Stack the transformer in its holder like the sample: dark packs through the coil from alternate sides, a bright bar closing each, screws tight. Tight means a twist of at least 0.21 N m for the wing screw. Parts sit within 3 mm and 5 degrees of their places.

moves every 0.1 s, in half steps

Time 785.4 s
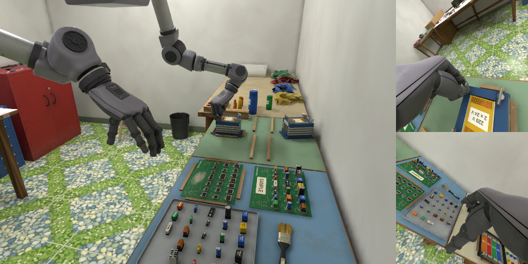C523 R463561379500600500596500473096t515488623i526605624m505606625r484606622l460602603e368478367 L522609548500600499590500544000t521461624i521442628m505457620r488457556l472460551e472533555

L496502506502472499500
L496502506503466501500i500499500m500499500
L498494505503460501500t500500499i500496500
L498488505502454499500t500501499i500495500m500497500
L499482504499442498500t498505499i501489499m500491501r500501503l500501502
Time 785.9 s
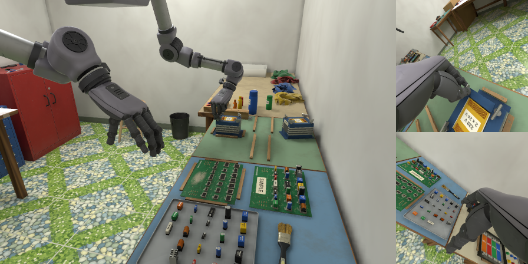C523 R463561379500600500596500473096t515488623i526605624m505606625r484606622l460602603e368478367 L522608548500600500570500571000t521463624i521443627m505454620r488457556l472460551e468530564

L504478505500426500500t496509500i501486498m500483503r500501505l501502505
L518484508500412500500t495507501i501492498m500484505r500501505l501502506
L532494512499404498500t496503501i500499499m500490504r500501505l500501505
L540498515499400498500r500501505l500501503
L542498517499402498500i500503500r500501504l500501502
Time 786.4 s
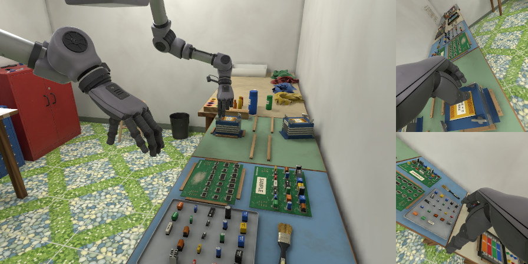C523 R463561380500600500596500473096t515488623i526605624m505606625r484606622l460602603e368478367 L527605551499600501498499600020t516471625i522434626m505436625r489459563l473462558e459521581

L542498517499402498500r500501503
L542498517499398498500l500500501
L542498517499400496500
L542498517501402496500
L542498515501404496500
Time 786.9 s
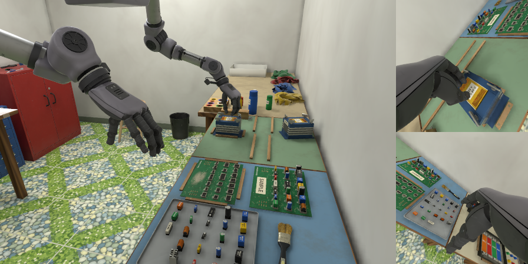C523 R462561380500600500596500473096t515488623i526605624m505606625r484606622l460602603e368478367 L539605556498600501419498559020t516471625i522435626m505436625r489460566l473463559e448521579

L541498513501404496500
L542496515501402496500
L542496515501406497500
L536500512501420496500
L529506509501440496500
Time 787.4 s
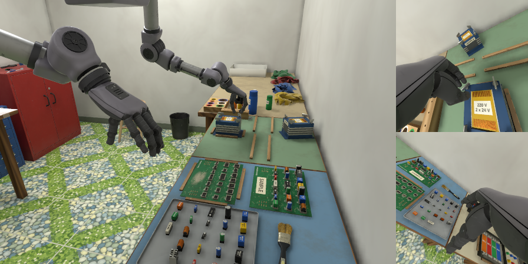C523 R463561379500600500596500473096t515488623i526605624m505606625r484606622l460602603e367478367 L549605560499600500402499479020t516471625i522435626m505436625r489460566l473463559e448531561

L515516505501466497500
L504522501
L502518499
hold
hold
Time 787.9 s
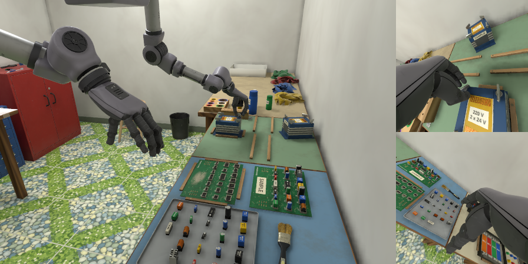C523 R462561379500600500596500473096t515488623i526605624m505606625r484606622l460602603e367478367 L551610560500600500407500464020t516471625i522435626m505436625r489460566l473463559e451533556

hold
Lt499498499i500503499
Lt499494499i499506499m500504500
Lt500494500i499506500
L500500500500502500500t500496500m500504500
Lt500497500i500505500m500505500
